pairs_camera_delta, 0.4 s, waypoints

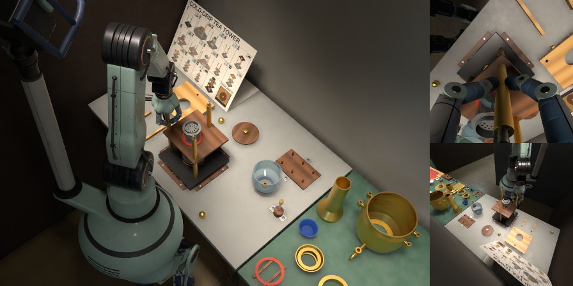R -169 -81 1626, -1 56 83, 55 -69 47, 10, tips 0 -12 146, 11 7 146, -12 7 146. Base. Camera 2256, 1 -56 -83

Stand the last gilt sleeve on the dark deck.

position x=+0 y=+2 z=+3 rotation rx=+0.1 ry=+0.0 rz=-0.1 grip=-10 thumb thumb_x=+0 thumb_y=-1 thumb_z=+0 index index_x=+1 index_y=+0 index_z=+0 middle middle_x=-1 middle_y=+0 middle_z=+0 | base forward=+0 left=+0 turn_left=+0.0
